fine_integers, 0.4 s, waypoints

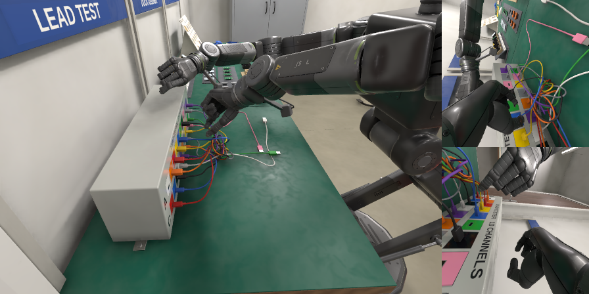R 727 -9 194, 84 33 -42, -17 91 37, 6, tips 17 32 106, 18 62 108, 6 43 74, -10 40 66, -21 39 59. L 588 78 122, 64 10 -76, -14 99 1, 15, tips 15 -26 124, 15 -68 125, 7 -44 74, -10 -41 65, -21 -39 59. Base. Camera 572 622 431, -2 -83 -56, -100 4 -2
72740,-858,19442,484,20429,5087,630,1724,3152,10643,1781,6232,10780,603,4332,7394,-960,4024,6618,-2140,3871,5927,58783,7782,12231,-1691,24315,770,1479,1489,-2607,12432,1502,-6808,12507,654,-4363,7388,-1013,-4075,6535,-2147,-3928,5919,0,0,0

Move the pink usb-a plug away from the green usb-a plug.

72746,-858,19418,487,20433,5089,609,1738,3093,10651,1794,6249,10751,572,4330,7350,-962,4028,6631,-2091,3881,5889,55341,6862,14322,-4586,23760,1773,1433,1503,-2559,12427,1484,-6773,12501,649,-4377,7414,-1015,-4079,6554,-2080,-3921,5832,9,3,0
